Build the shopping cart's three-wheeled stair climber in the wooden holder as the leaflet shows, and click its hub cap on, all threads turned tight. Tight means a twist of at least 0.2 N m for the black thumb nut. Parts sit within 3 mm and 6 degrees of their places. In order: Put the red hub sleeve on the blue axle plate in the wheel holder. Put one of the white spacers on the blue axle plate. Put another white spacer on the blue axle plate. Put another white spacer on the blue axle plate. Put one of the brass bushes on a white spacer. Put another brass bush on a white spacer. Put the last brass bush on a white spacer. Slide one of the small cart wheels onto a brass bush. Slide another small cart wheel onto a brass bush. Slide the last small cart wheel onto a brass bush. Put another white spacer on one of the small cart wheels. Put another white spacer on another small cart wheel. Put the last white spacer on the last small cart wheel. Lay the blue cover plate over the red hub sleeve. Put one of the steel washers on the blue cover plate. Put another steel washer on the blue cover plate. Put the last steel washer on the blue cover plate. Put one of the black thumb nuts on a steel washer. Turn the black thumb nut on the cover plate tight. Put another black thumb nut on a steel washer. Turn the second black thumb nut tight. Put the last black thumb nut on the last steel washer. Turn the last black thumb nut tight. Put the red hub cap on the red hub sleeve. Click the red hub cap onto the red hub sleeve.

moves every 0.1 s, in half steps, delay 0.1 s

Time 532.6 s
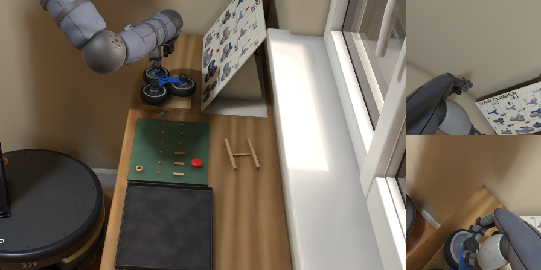C539 R487745631501600500483500599018t515529624i524562626m506564625r490541566l479540559e461680538 L527626663500600500403500477096t515512623i521394624m504394625r487393622l472396602e464634698

Rt502522493m500490496r500500497
Ri499491497r500500497l501501498
Rt501520493m500489496l500500498
R500500500500502500500t501521493r500500497l500500498
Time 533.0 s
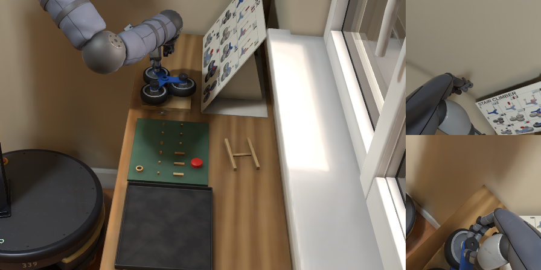C539 R487745631501600500483500598017t515531624i524562625m506564625r490540562l479540555e461680538 L527626662500600500403500477096t515512623i521394624m504394625r487393622l472396602e464634698

R500500500500510500500r500500497l500500498
R500500502500520500500
R500500502500524500500r500501497l500501498
R500500500500524500500
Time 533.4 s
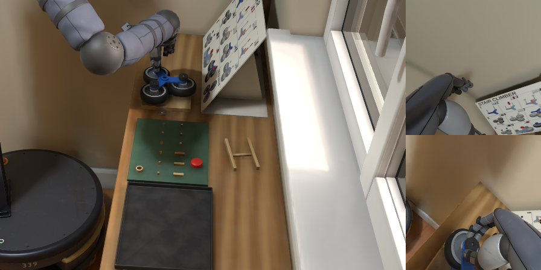C539 R487745631501600500492500600017t514531624i524562625m507565625r490540559l478540553e460680537 L527626662500600500403500477096t515512623i521394624m504394625r487393622l472396602e464634698

R500500500500520500500t503522492i498491497m499488495r500501498l500501498e495498493
R502500500500516500500t505525491i498490497m499486494r500501499
R502500500500514500500t506527490i498489496m499484493r500501499l500501499
R502500500500512500500t507529489i498488496m499483493r500501499
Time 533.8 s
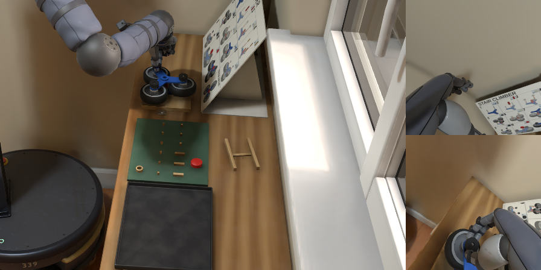C539 R487745631500600500506500600017t512531624i524561625m507565626r490542557l478541551e458680536 L527626662500600500403500477096t515512623i521394624m504394625r487393622l472396602e464634698

R502500500500508500500r500501499
Rt508529489
hold
hold
R502500500498506500500t509529488m499483492
